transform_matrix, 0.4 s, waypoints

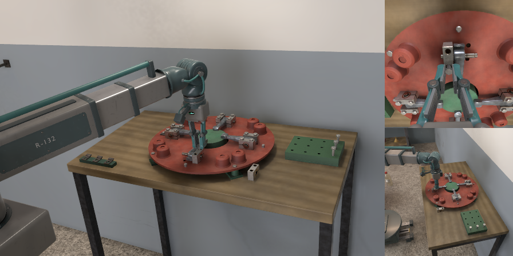R 635 -265 907, 1 -1 -100, 1 100 -1, 12. Camera -374 -805 1468, 80 44 -41, 44 -89 -9
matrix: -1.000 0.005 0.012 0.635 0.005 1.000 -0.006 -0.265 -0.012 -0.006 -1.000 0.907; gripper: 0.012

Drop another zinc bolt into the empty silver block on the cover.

matrix: -1.000 0.005 0.004 0.635 0.005 1.000 0.002 -0.265 -0.004 0.002 -1.000 0.899; gripper: 0.027
